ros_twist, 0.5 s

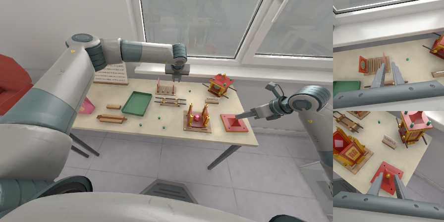R 553 -335 91, 40 23 -89, 49 -87 0, 40. L 763 42 134, 53 3 -84, 4 -100 0, 23. Base. Camera 131 10 568, 63 10 -77, 15 -99 0

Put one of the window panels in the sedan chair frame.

right_twist: {linear: {x: 0.000, y: 0.000, z: 0.000}, angular: {x: 0.00, y: 0.00, z: 0.00}}
right_gripper: {position: 0.040}
left_twist: {linear: {x: 0.034, y: 0.024, z: -0.025}, angular: {x: 0.00, y: 0.00, z: 0.00}}
left_gripper: {position: 0.023}
cmd_vel: {linear: {x: 0.000, y: 0.000}, angular: {z: 0.000}}
